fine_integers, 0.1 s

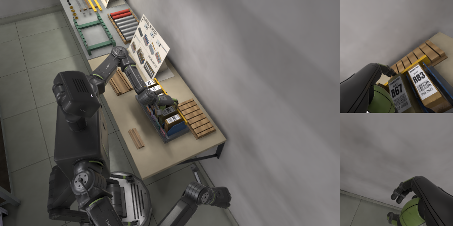R 521 -323 262, 2 1 -100, 100 1 2, 26, tips 15 26 125, 24 67 125, 6 67 125, -10 40 66, -22 39 59. L 431 250 146, 8 5 -100, -94 -32 -10, 96, tips 13 16 121, 21 -101 125, 4 -112 125, -10 -38 59, -21 -38 54. Base. Camera 249 -611 1326, 13 58 -81, 98 -20 1
52079,-32265,26248,22008,22310,282,2585,1499,2616,12453,2405,6699,12537,643,6703,12491,-974,4018,6598,-2154,3914,5934,43093,24984,14647,-24840,17691,-579,9600,1339,1626,12105,2094,-10102,12450,447,-11162,12468,-972,-3777,5897,-2065,-3773,5394,0,0,0

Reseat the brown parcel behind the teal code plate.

52089,-32274,26243,22008,22307,273,2570,1504,2568,12443,2401,6778,12540,645,6697,12494,-977,4025,6558,-2135,3914,5937,43025,25057,16447,-24845,17695,-571,9600,1342,1543,12205,2194,-9802,12550,489,-11105,12433,-999,-3738,5900,-1995,-3799,5404,-6,5,-3
